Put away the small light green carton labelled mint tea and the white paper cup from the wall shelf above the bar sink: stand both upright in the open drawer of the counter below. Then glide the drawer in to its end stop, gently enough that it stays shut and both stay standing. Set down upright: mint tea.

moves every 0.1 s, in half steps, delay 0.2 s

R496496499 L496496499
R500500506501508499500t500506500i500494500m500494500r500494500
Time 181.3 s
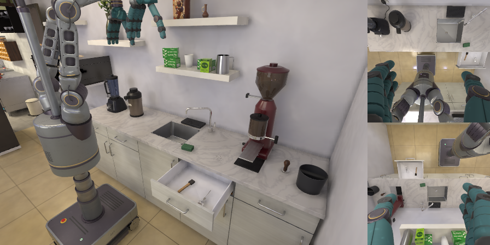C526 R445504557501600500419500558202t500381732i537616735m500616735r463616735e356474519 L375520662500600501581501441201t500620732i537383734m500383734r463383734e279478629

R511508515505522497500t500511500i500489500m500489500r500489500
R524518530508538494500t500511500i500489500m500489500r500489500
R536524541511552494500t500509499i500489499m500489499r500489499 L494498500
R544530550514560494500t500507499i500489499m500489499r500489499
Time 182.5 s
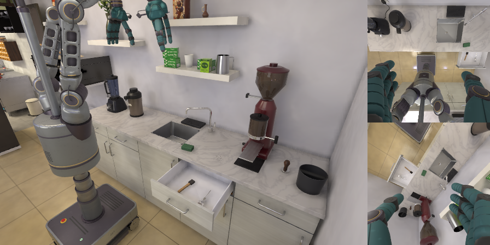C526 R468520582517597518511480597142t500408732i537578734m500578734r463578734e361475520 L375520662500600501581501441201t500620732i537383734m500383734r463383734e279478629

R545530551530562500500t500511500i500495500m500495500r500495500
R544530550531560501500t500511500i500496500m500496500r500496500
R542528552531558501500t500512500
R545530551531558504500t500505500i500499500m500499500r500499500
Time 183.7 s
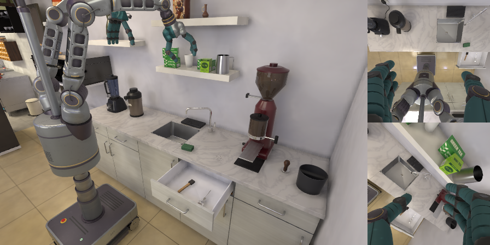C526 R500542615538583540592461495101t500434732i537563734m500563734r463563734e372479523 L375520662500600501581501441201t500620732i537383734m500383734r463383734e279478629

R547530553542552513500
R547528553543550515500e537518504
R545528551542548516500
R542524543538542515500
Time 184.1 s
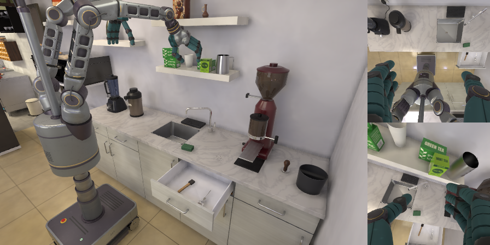C526 R511548626544576547586480453106t500431732i537566734m500566734r463566734e379482524 L375520662500600501581501441201t500620732i537383734m500383734r463383734e279478629

R532514537532532510500
R518504522521520503500
R503498508
hold
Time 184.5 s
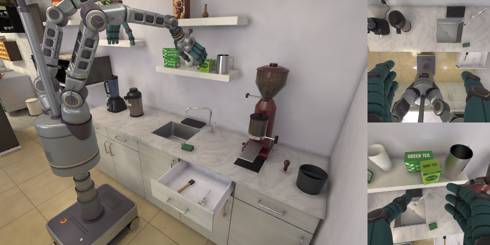C526 R519553634549571551572500431106t500431732i537566734m500566734r463566734e385485526 L376520662499600501581501441201t500620732i537383734m500383734r463383734e279478629

hold
hold
R497496500500500500500
R500498503
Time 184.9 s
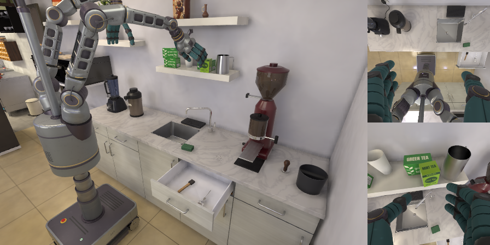C526 R519552634550569552572500431106t500431732i537566734m500566734r463566734e384484525 L375520662500600501581501441201t500620732i537383734m500383734r463383734e279478629

R509502511500498500500
R521508522500494500500
R534514531500492500500
R543520536500492500500
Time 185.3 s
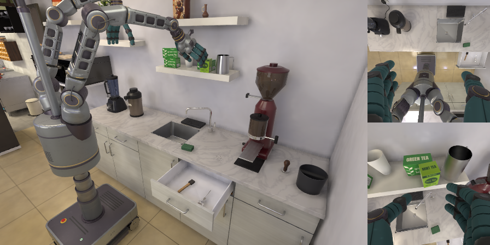C526 R522553636549570553573500432106t500431732i537566734m500566734r463566734e388486527 L375520662500600501581501441201t500620732i537383734m500383734r463383734e279478629

R544520537501494499500
R540518539
R533512544
R529508548
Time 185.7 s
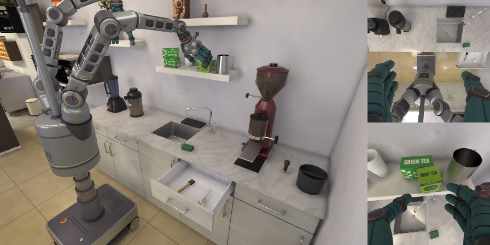C526 R531558644545571554577501436106t500431732i537566734m500566734r463566734e400494532 L376520662500600501581501441201t500620732i537383734m500383734r463383734e279478629

R522506547
R516506539
R508500521
hold
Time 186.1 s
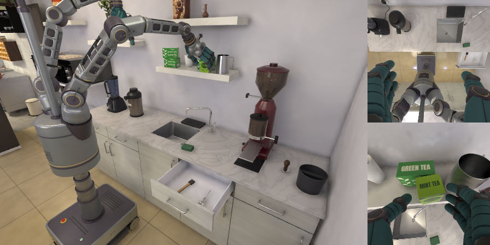C526 R537561653545571554577501436106t500431732i537566734m500566734r463566734e407500540 L375520663500600501581501441201t500620732i537383734m500383734r463383734e279478628

hold
hold
hold
hold
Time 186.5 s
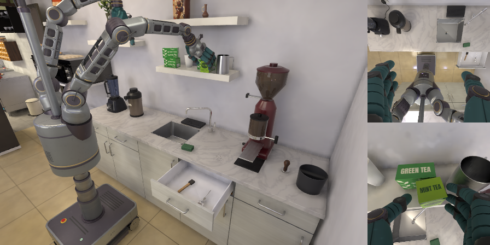C526 R538561654546570555576500435106t500431732i537566734m500566734r463566734e407500540 L375520662499600501581501441201t500620732i537383734m500383734r463383734e279478629

R494494500
R493490499
hold
hold
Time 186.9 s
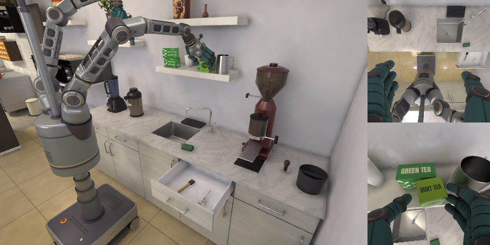C526 R538561654546570555576500435106t500431732i537566734m500566734r463566734e407500540 L376520663499600500581501441201t500620732i537383734m500383734r463383734e279478629

hold
hold
R496496502t500504500i500497500m500497500r500497500
R496496502t500505500i500495500m500495500r500495500
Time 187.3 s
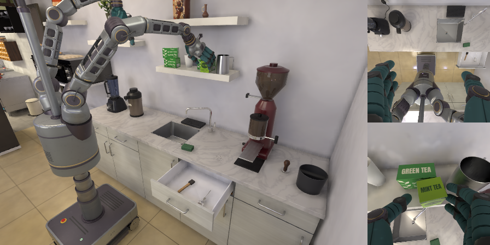C526 R537560654547570555576500435106t500431732i537566734m500566734r463566734e407500540 L375520662500600501581501441201t500620732i537383734m500383734r463383734e279478629

R496496502
Rt500505500i500495500m500495500r500495500e514512502
R496494502t500505500i500495500m500495500r500495500
R499496501t500505500i500495500m500495500r500495500
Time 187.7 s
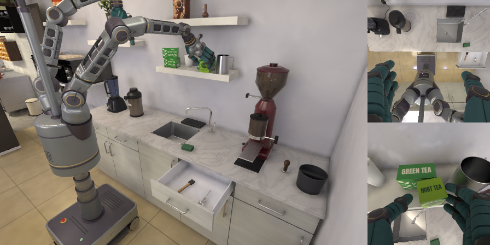C526 R537560655546570555576500435097t500436732i537561734m500561734r463561734e407500540 L375520662499600500581501441201t500620732i537383734m500383734r463383734e279478629

R497496503t500505500i500495500m500495500r500495500
Rt500505500i500495500m500495500r500495500
R495496503t500505500i500495500m500495500r500495500
Rt500505500i500495500m500495500r500495500
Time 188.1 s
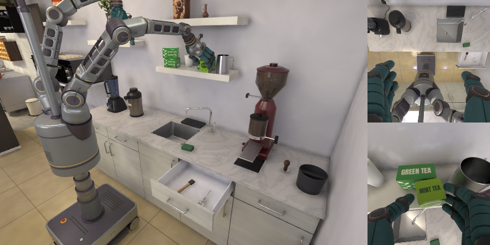C526 R538560655546570555576500435087t500441732i537556734m500556735r463556734e408501540 L376520662500600501581501441201t500620732i537383734m500383734r463383734e279478629

R496496502t500505500i500495500m500495500r500495500
R499496501t500505500i500495500m500495500r500495500
Rt500505500i500495500m500495500r500495500
Rt500505500i500495500m500495500r500495500
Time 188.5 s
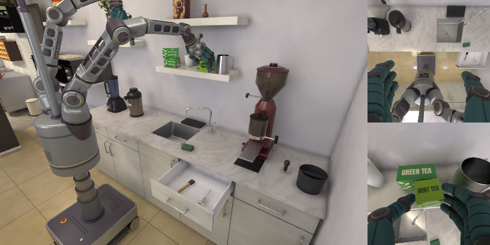C526 R538561655546570555576500435076t500446732i537550735m500551735r463550735e408501540 L375520662500600501581501441201t500620732i537383734m500383734r463383734e279478629

Rt500499500i500495500m500499500r500495500
Rt500499500i500495500r500495500
Ri500495500r500495500
R494496500i500501500r500495500
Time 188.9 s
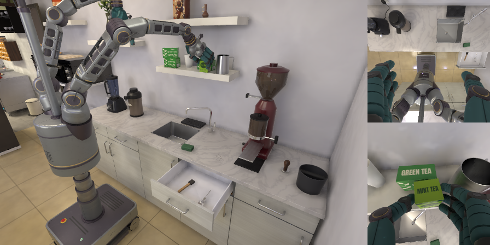C526 R538561656546570555576500435074t500447732i537545735m500549735r463544735e408501540 L375520662499600501581501441201t500620732i537383734m500383734r463383734e279478629

R493496499i500501500r500495500
R492496500r500495500
Rt500501500i500499500r500499500
R494496500t500504499i500497499m500498499r500499499
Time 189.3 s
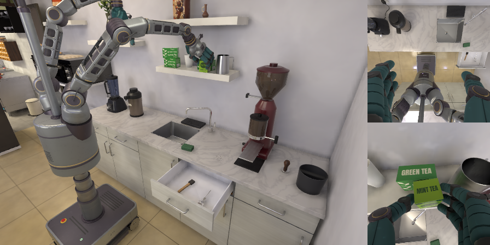C526 R538561656547570555576500435075t500447732i537545735m500549735r463541735e408501540 L375520662499600501581501441201t500620732i537383734m500383734r463383734e279478629

Rt500507499i500496499m500496499r500498499
Rt500508499i500496499r500497499
R493488493r500496499
R485476487m500496500
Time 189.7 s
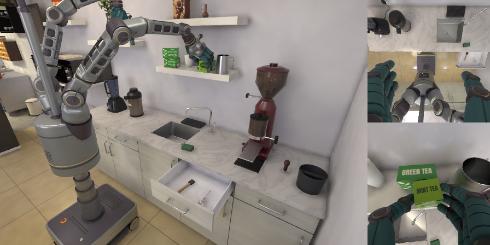C526 R538561656546570555576500435072t500448732i537544734m500548734r463541734e408501540 L375520662499600501581501441201t500620732i537383734m500383734r463383734e279478629

R469464469i500496500r500495499
R450460447
R439480424
R440518408
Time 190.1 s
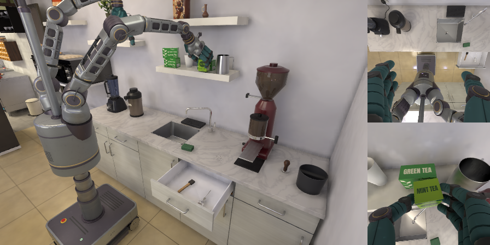C526 R533556650547569555576500435072t500448732i537543735m500548735r463540734e402496535 L376520663499600500581501441201t500620732i537383734m500383734r463383734e279478629

R456564409
R482602424
R501624439
R511630448499498504500
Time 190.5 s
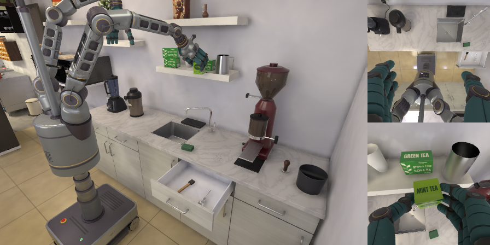C526 R524567633548568555576499435071t500448732i537543735m500548735r463540734e391489525 L375519662500600500581501441201t500620732i537383734m500383734r463383734e279478629

R510626447e544536472 L497498500
R507624444
R504620442
R504620442 L491496498
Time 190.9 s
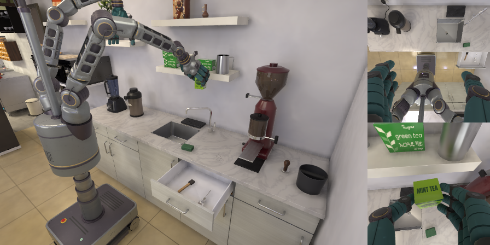C526 R528594623547569555576500435071t500448732i537543735m500548735r463540734e398495519 L376520663499600500581501441201t500620732i537383734m500383734r463383734e279478629

R505620440
R505620435
R499616426500504500500
R494610420500512500500
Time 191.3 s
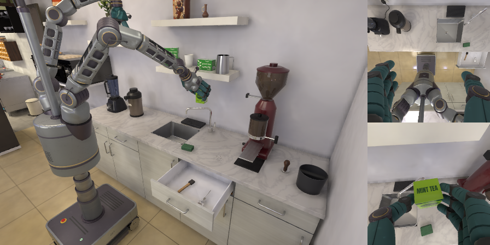C526 R530620611546570555576500436071t500448732i537543735m500548735r463540734e407505510 L375520662500600500581501441201t500620732i537383734m500383734r463383734e279478629

R487604416500520500500
R483598412500524500500
R479594406500528500500
R478590402500532500500
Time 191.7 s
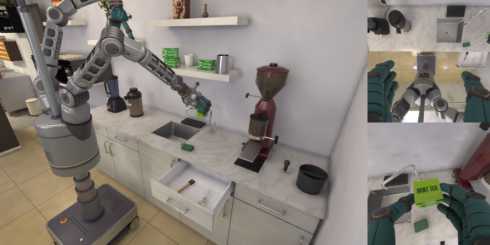C526 R529642594553569549568500427071t500448732i537543735m500548735r463540734e411513500 L375520662499600500581501441201t500620732i537383734m500383734r463383734e279478629

R475584397500534503500
R472578391499534501500e508518485
R469570388499536501500e508516488
R467564387499538501500
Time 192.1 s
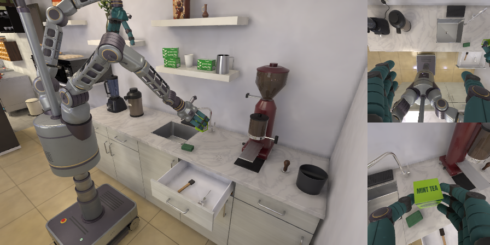C526 R525661572563569536550500413071t500448732i537543735m500548735r463540734e412519492 L376520662499600500581501441201t500620732i537383734m500383734r463383734e279478629

R464560384499538501500
R464562382497538503500
R465564383499536501500
R469568388499534501500
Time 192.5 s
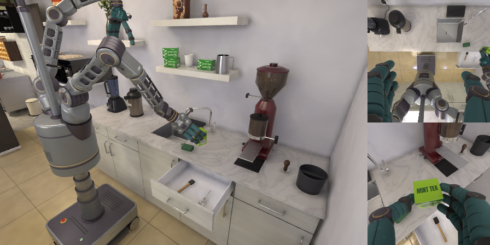C526 R519674548570569519525501403071t500448732i537543735m500548735r463540734e412523487 L375520662499600500581501441201t500620732i537383734m500383734r463383734e279478629

R469580394499534501500
R472590408499532501500
R476604422497528500500e537598471
R481614437497524500500e540616471
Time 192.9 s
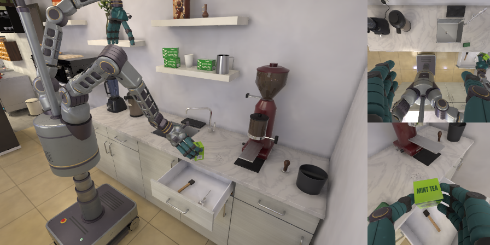C526 R514691526572569503503501400071t500448732i537543735m500548735r463540734e416534481 L375520662500600500581501441201t500620732i537383734m500383734r463383734e279478629

R485626454499518501500e540630474
R492630474
R492632488
R494626497
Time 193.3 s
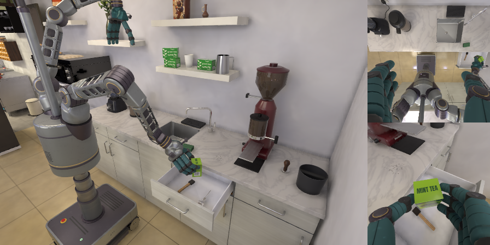C526 R511717515571570493490500400071t500448732i537543735m500548735r463540734e422558474 L376520662500600500581501441201t500620732i537383734m500383734r463383734e279478629

R494608500
R496586502
R497560503
R497540503500500500500
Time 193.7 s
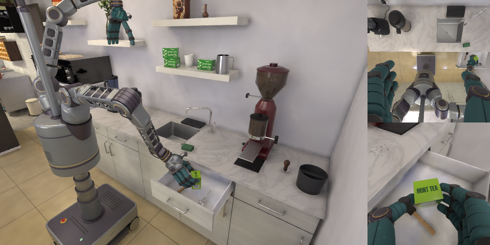C526 R511740514571570493490500400071t500448732i537543735m500548735r463540734e426581473 L376520662500600501581501441201t500620732i537383734m500383734r463383734e279478629

R499522501
R497508503
hold
hold
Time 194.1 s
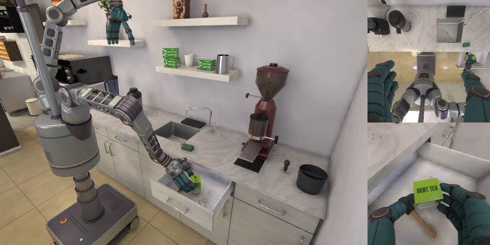C526 R511747515572570493490500400071t500448732i537543735m500548735r463540734e427588474 L375520662500600501581501441201t500620732i537383734m500383734r463383734e279478629

hold
hold
Re498508496
R501494499
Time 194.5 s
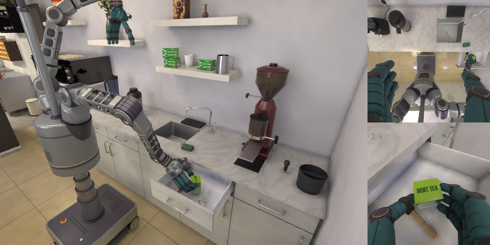C526 R511747515571570493490500400071t500448732i537543735m500548735r463540734e427588474 L375520662499600501581501441201t500620732i537383734m500383734r463383734e279478629

hold
R501494499
hold
hold
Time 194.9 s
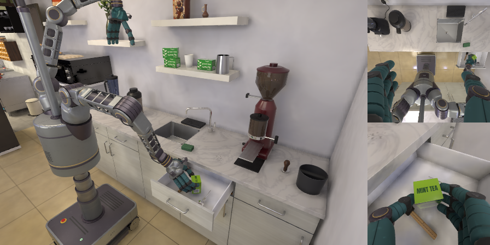C526 R511747515571570493490500400071t500448732i537543735m500548735r463540734e426588473 L375520662499600501581501441201t500620732i537383734m500383734r463383734e279478629

R497496500
R497500500
R497504500
R497508500
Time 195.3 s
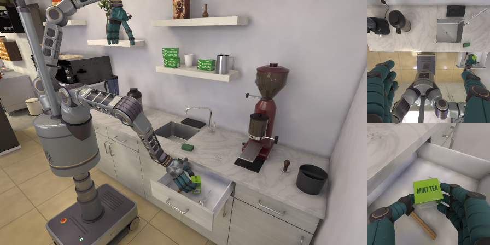C526 R511747515571570493490500400071t500448732i537543735m500548735r463540734e426588473 L375520662499600501581501441201t500620732i537383734m500383734r463383734e279478629

R497508500
R494508500
R496508499
R497508500
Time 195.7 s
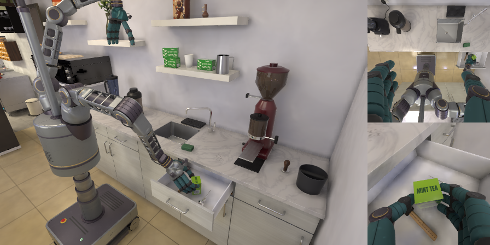C526 R511749515571570493490500400071t500448732i537543735m500548735r463540734e426590473 L376520662500600501581501441201t500620732i537383734m500383734r463383734e279478629

R497494500
hold
hold
hold
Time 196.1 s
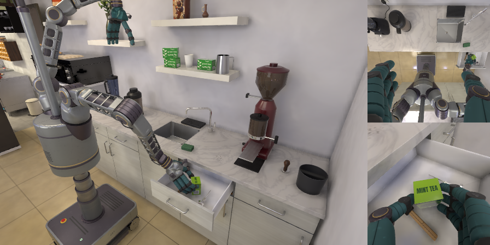C526 R511750515571570493490500400071t500448732i537543735m500548735r463540734e426591473 L375520662500600501581501441201t500620732i537383734m500383734r463383734e279478629

hold
hold
Rt500505499i500497499m500498499r500497499
R499496499t500502500i500499500m500499500r500499500
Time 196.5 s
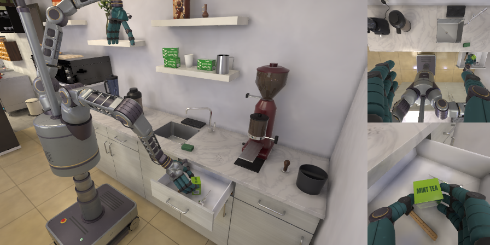C526 R511750515571570493490500400071t500448732i537543735m500548735r463540734e426591473 L375520662499600501581501441201t500620732i537383734m500383734r463383734e279478629

Rt500499500i500501500m500501500r500501500
Rm500501500
Rt500498500i500502500m500502500r500502500
Rt500497500i500503500m500503500r500503500
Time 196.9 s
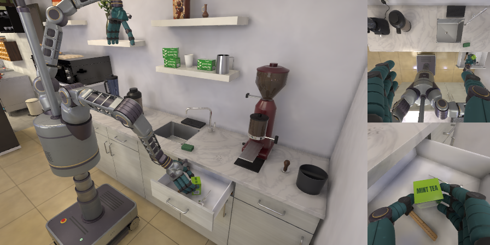C526 R511750515571570493490500400074t500447732i537544735m500549735r463541735e426591473 L376520662499600501581501441201t500620732i537383734m500383734r463383734e279478629

Rt500494500i500507500m500505500r500507500
Rt500489500i500514500m500510500r500516500
Rt500485500i500518500m500514500r500520500
Rt500487500i500516500m500512500r500518500
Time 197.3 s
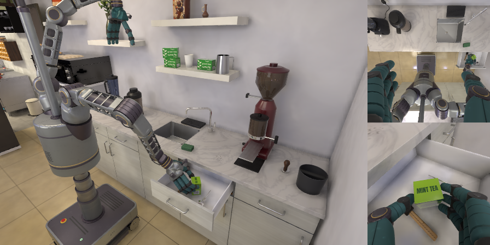C526 R511750515571570493490500400084t500442732i537551735m500554735r463548735e426591473 L375520662499600501581501441201t500620732i537383734m500383734r463383734e279478629

Rt500493500m500508500
Rt500498500
R497494500r500502500
R497480500
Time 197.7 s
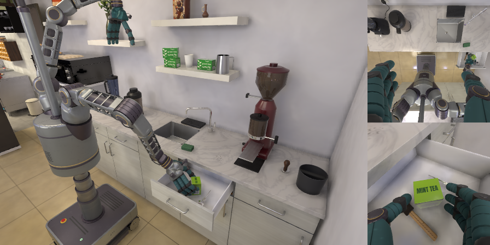C526 R511750515571570493490500400107t500431732i537566735m500566735r463565735e426591473 L375520662499600501581501441201t500620732i537383734m500383734r463383734e279478629

R499460499
R499432499
R497408500
R499382501
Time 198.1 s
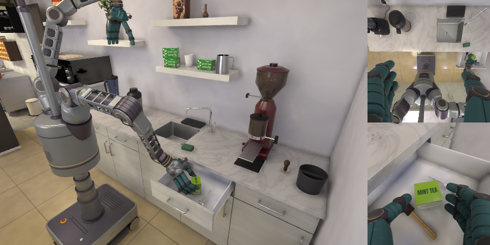C526 R511743515571570493490500400107t500431732i537566735m500566735r463566735e426584473 L376520662499600501581501441201t500620732i537383734m500383734r463383734e279478629

R501366501e485382508
R505358510499494499500
R508358518500488497500
R516362536500484497500
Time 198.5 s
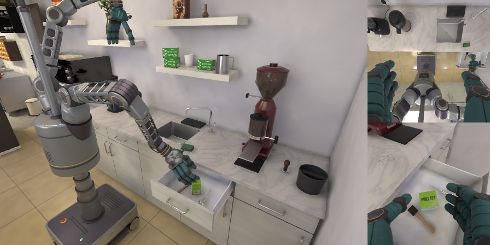C526 R511718516572569494491500400107t500431732i537566735m500566735r463566735e423560474 L375520662499600500581501441201t500620732i537383734m500383734r463383734e279478629

R523370553500482497500
R531384576500480497500
R536396589500478497500
R541408601500476497500e494448540
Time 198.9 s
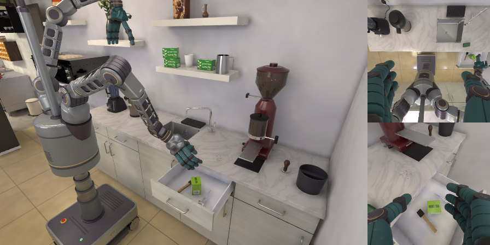C526 R516693526573568502503500400107t500431732i537566735m500566735r463566735e417537480 L375520662499600501581501441201t500620732i537383734m500383734r463383734e279478629

R542416605500476497500e498460538
R543420608501474496500e501468538
R543420608501472496500e501470538
R540420606503470497500
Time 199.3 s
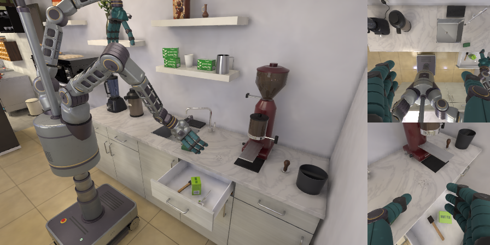C526 R525676548573567515520500402107t500431732i537566735m500566735r463566735e416526489 L376520662499600501581501441201t500620732i537383734m500383734r463383734e279478629

R537418609503470497500
R531416606503470497500
R526412609501468496500
R517408604503468497500
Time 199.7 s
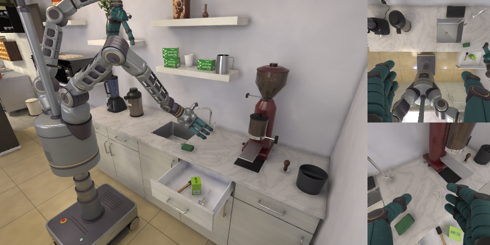C526 R533660571569566530540500408107t500431732i537566735m500566735r463566735e415520497 L375520662500600501581501441201t500620732i537383734m500383734r463383734e279478629

R507406603503468497500
R498404601503468497500
R491402600504468496500
R483398597504468496500
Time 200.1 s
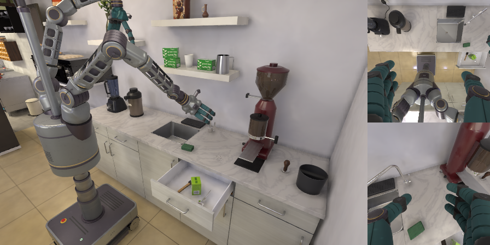C526 R535642593561565545559500420107t500431732i537566735m500566735r463566735e413514502 L375520662499600501581501441201t500620732i537383734m500383734r463383734e279478629

R474398595504468496500
R464398591504468498500
R458398586504468498500
R448396582505468497500
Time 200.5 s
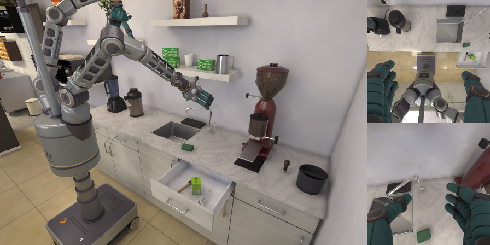C526 R530623613551564558576500434107t500431732i537567735m500566735r463566735e409510504 L375520662499600500581501441201t500620732i537383734m500383734r463383734e279478629

R442398577505470497500
R437398573504470498500
R433398574506470500500
R432398576506472500500
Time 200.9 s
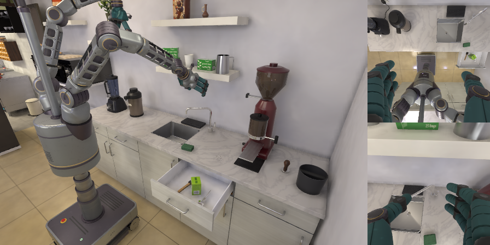C526 R519603629538562568588499452107t500431732i537567735m500566735r463566735e405505505 L375520662499600500581501441201t500620732i537383734m500383734r463383734e279478629

R433400574506474500500
R438400578506474500500
R445398582506474500500e514504523
R452400589504478501500e526512534
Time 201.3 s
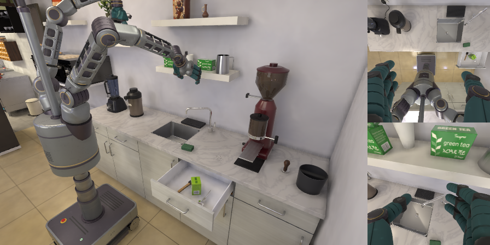C526 R505583645525561575595499468107t500431732i537567735m500566735r463566735e402501508 L375520662499600500581501441201t500620732i537383734m500383734r463383734e279478629

R463402595503480500500
R478406602504482498500
R493410604504484498500
R507426597
